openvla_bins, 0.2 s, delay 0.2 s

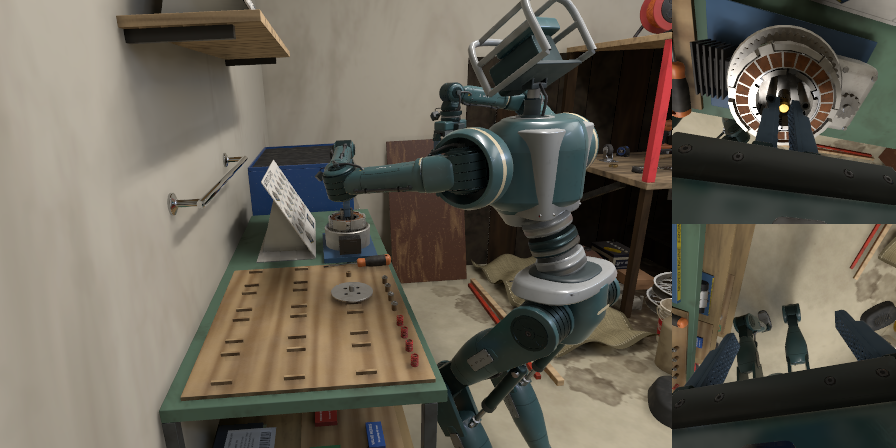R 380 -223 1456, 4 95 30, 79 -22 58, 110. L 36 -38 1450, 5 95 30, -5 -30 95, 12. Base. Camera 536, -5 -95 -30

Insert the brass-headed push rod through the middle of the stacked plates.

128 128 128 128 128 128 255 128 128 128 128 128 128 18 128 128 128
